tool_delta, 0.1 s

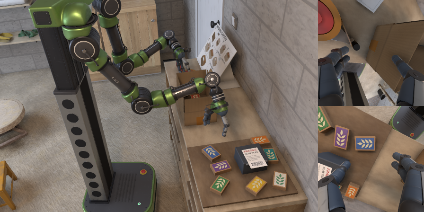R 192 1046 1146, -15 98 -15, -60 3 80, 98, tips 0 -58 145, 12 57 147, -12 57 147. L 83 1045 1674, 29 88 -39, 33 -47 -82, 99, tips 0 59 145, 12 -58 146, -12 -58 147. Base. Camera 1193, -5 61 79, 100 8 0

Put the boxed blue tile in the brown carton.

R532481547495506509501t500500500i500500500m500500500 L500500500500500500501t500500500i500500501m500500500 B500500500
